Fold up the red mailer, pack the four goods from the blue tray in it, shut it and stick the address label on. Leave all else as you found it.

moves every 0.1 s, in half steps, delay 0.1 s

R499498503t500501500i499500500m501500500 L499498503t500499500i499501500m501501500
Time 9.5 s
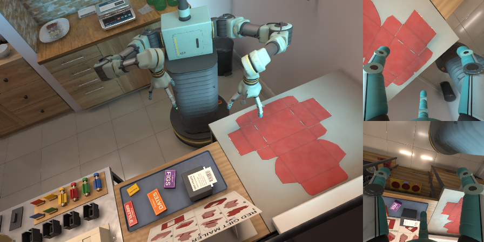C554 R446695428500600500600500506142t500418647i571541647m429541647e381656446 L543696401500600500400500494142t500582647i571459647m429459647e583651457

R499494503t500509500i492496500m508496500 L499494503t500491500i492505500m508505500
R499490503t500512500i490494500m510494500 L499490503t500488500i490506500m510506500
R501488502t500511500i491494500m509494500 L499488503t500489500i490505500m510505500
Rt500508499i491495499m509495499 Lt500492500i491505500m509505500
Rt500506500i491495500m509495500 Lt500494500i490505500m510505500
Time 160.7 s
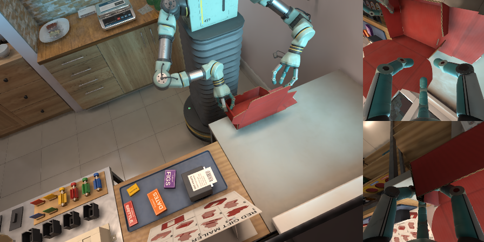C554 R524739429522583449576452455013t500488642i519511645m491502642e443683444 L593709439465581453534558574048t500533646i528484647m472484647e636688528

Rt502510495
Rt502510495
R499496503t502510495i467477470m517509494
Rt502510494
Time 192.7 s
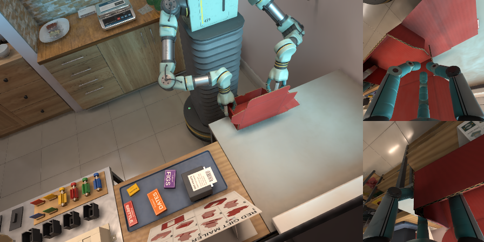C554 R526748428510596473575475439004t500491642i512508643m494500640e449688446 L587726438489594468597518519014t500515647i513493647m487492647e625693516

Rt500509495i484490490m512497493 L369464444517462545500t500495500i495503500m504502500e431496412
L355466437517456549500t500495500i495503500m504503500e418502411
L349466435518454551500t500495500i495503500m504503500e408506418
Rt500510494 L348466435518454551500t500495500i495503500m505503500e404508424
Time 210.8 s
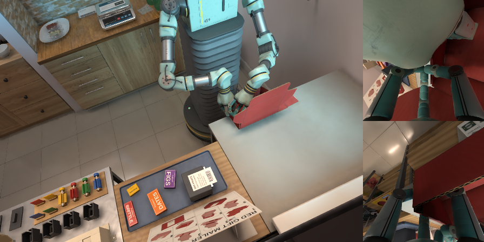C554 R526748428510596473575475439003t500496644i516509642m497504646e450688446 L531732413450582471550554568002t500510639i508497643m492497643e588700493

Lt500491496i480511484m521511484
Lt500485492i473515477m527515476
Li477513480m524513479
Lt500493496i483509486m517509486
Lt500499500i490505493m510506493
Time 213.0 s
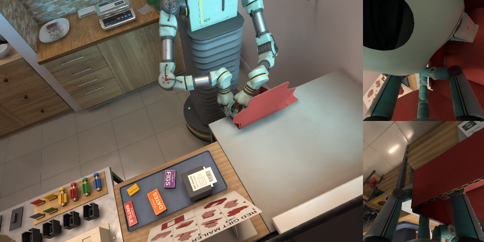C554 R525748428509596472575475439003t500496644i516509642m496504646e450688446 L530734414450582471550554568000t500504634i505497641m495497641e587701493

Lt500496498i480514480
hold
Lt500495498i481514480
hold
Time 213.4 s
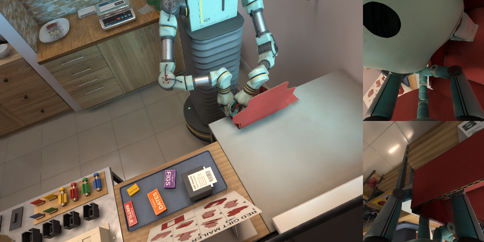C554 R525748428509596472575475439003t500496644i516509642m496504646e450688446 L530733414450582471550554568000t500505634i505497641m495497641e587701493

hold
Lt500495498i481514481m519515481
Lt500495499
hold
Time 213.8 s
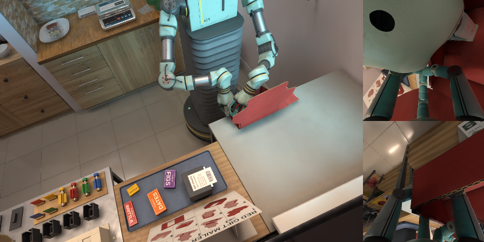C554 R525748428509596472575475439003t500496644i516509642m496504646e450688446 L530733414450582471550554568000t500506634i506497640m495497640e587701493

hold
hold
hold
Li481515482
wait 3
Rt500520486i480489488m528481474
Rt500517489i484492491m524484479
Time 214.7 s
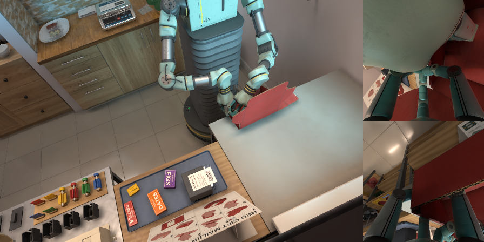C554 R525748428509596472575475439003t500496644i516509642m496504646e450688446 L530733413450582471550554568000t500506634i506497640m495497640e587700493

Rt500515492i488494494m521485483
Rt500513493i490495495m519487485
Rt500512494i491496496m518488487
Rt500511494i492496496m517488488
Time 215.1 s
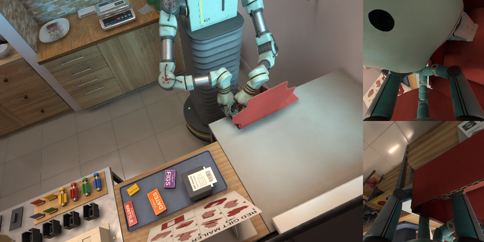C554 R525748428509596472575475439004t500495645i517509643m496505646e450688446 L530733413450582471550554568000t500506634i506497640m495497640e587700493

Rt500510494i493497497m516489489
Ri494497497m515489489
Rt500509494
Rt500509495m515489490 Lm519516481
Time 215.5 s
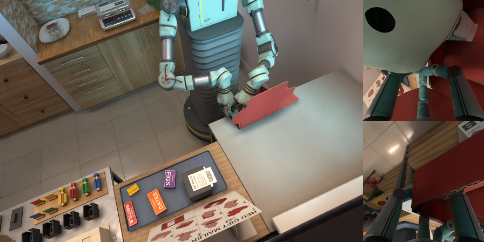C554 R525748428509596472575475439005t500495645i517509644m496504647e450688446 L530733413450582471550554568000t500506634i506497640m495497640e587700493

Ri495498497m514490490
hold
hold
Rt500509495
Ri495498498
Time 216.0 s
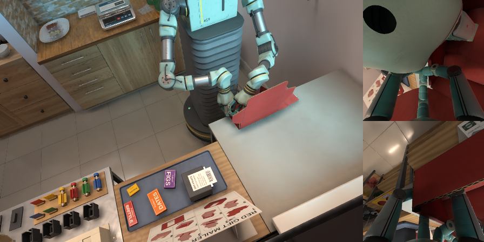C554 R525748428509596472575475439005t500495646i517509644m496504647e450688446 L530733413450582471550554568000t500506635i506497640m495497640e587700493

hold
hold
hold
hold
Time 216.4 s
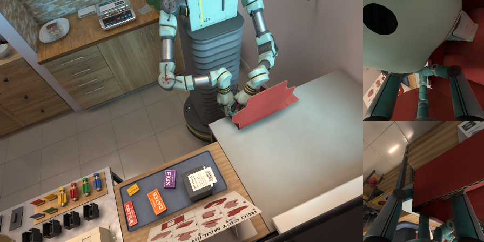C554 R525748428509596472575475439005t500495646i517509644m496504647e450688446 L530733413450582471550554568000t500506635i506497640m495497640e587701493

hold
hold
hold
hold
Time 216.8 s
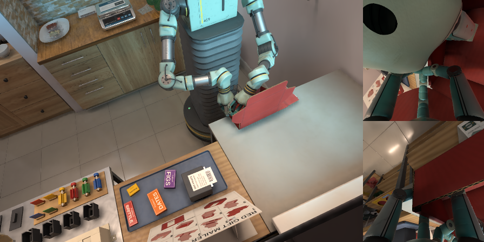C554 R525748428509596472575475439005t500495646i517509644m496504647e450688446 L530733413450582471550554568000t500506635i506497640m495497640e587701493

hold
hold
hold
hold
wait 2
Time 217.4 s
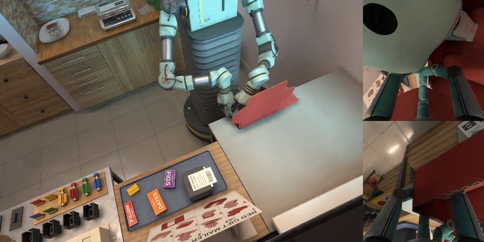C554 R525748428509596472575475439005t500495646i517510644m496504647e450688446 L530733413450582471550554568000t500506635i506497640m495497640e587701493

hold
hold
hold
hold
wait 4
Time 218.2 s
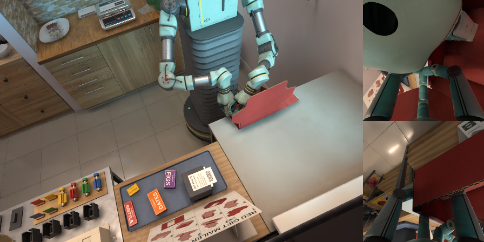C554 R525748428510596472575475439005t500495646i517510644m496504647e450688446 L530733413450582471550554568000t500506635i506497640m495497640e587701493

hold
hold
hold
hold
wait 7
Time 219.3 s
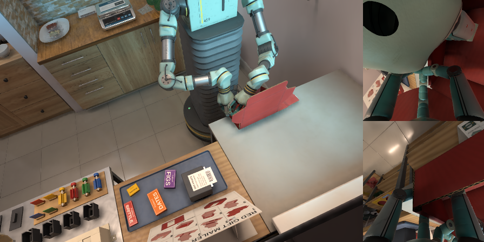C554 R525748428510596472575475439005t500495646i517510644m496504647e450688446 L530733413450582471550554568000t500506635i506497640m495497640e587701493

hold
hold
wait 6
Rt500504497i497499499m509493493
Rt500491500i502501501m495501498
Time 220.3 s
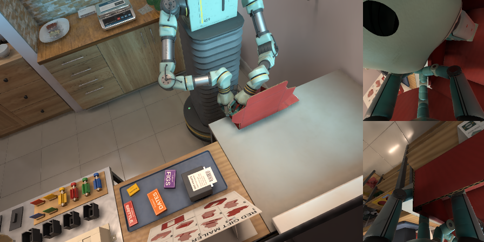C554 R525748428510596472575475439005t500495646i517510644m496504647e450688446 L531733413450582471550554568000t500506635i506497640m495497640e587701493

Rt500481501i506504503m482508500
Rt500483501i507505503m480510501
Rt500485501i506504502m483510501
Rm492505500
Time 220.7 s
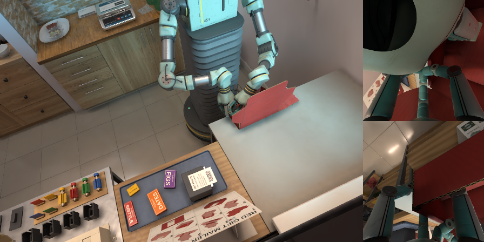C554 R526748428510596472575475439033t500477646i523513647m480511647e450688446 L531733413450582471550554567000t500506635i506497640m495497640e587701493

hold
hold
hold
hold
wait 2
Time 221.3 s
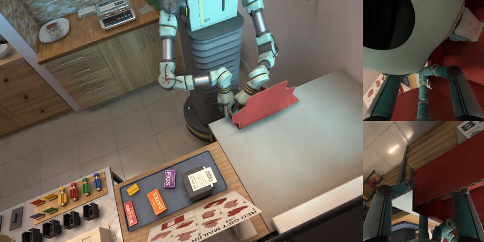C554 R526748428510596472575475439042t500471647i525515647m475514646e450688446 L531733413450582471550554567000t500506635i506497640m495497640e587701493

hold
R501498502
hold
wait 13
L499508503
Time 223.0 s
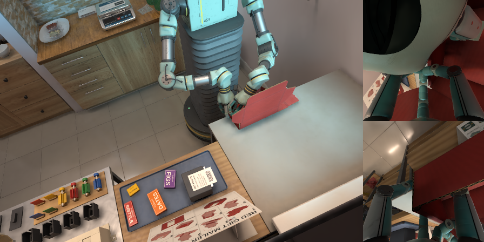C554 R526748428510596472575475439042t500471647i525515647m475514646e450688446 L531733413450582471550554567000t500506635i506497640m495497640e587701493

L499494503
L499478503
R500498500 L500464504e503492492
L506446508t500497499i486510488m514511487e511486491
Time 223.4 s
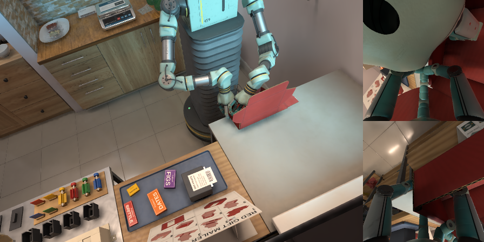C554 R526748428510596473575475439042t500471647i525515647m475514646e450688446 L531733413451582472550553568000t500508636i506500640m495499640e587700493

L516430513t500501502i492505495m507506494e522480490
L525424517t500507505i499501500m500501500
L528426518t500512507i506496504m494497504
L522444515
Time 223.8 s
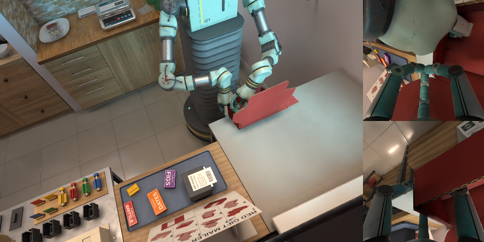C554 R526748428510596473575475439042t500471647i525515647m475514646e450688446 L533723415450582471550554568001t500512639i507500641m493500641e590698492

Lt500500502i500499500m501500500
Lt500485494i484509489m516508489
Lt500475487i473515477m527514477
Lt500480489i476512480m523512480
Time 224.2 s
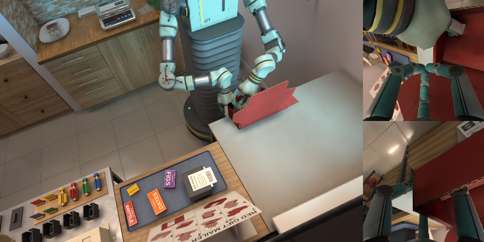C554 R526748428510596473575475439042t500471647i525515647m475514646e450688446 L535718416450582471550554568000t500512641i506501640m495501640e594695491

Lt500488494i484508488m516508488
Lt500495498i491504495m510504495
Lt500501501i498500500m502500500
Lt500507503i506496504m495497504
Lm495497503
